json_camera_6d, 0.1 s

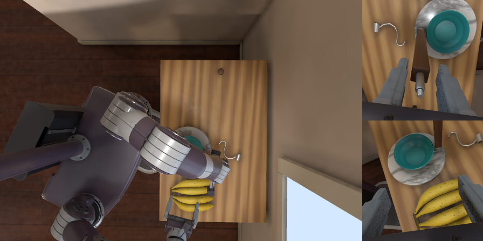R 10 322 1142, 18 -67 72, 97 25 -1, 94. L 107 143 1084, 1 -1 100, -96 -27 1, 40. Base. Camera 2172, -3 1 -100
{"right": {"position": [0.010, 0.322, 1.142], "rotation": [0.176, -0.701, -0.691, 0.967, 0.254, -0.012], "gripper": 0.094}, "left": {"position": [0.107, 0.143, 1.084], "rotation": [-0.272, 0.962, 0.016, -0.962, -0.273, 0.009], "gripper": 0.040}, "base": [0.000, 0.000, 0.000]}

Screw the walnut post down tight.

{"right": {"position": [0.010, 0.323, 1.142], "rotation": [0.176, -0.702, -0.690, 0.967, 0.254, -0.012], "gripper": 0.094}, "left": {"position": [0.109, 0.145, 1.085], "rotation": [-0.274, 0.962, 0.016, -0.962, -0.274, 0.009], "gripper": 0.000}, "base": [0.000, 0.000, 0.000]}
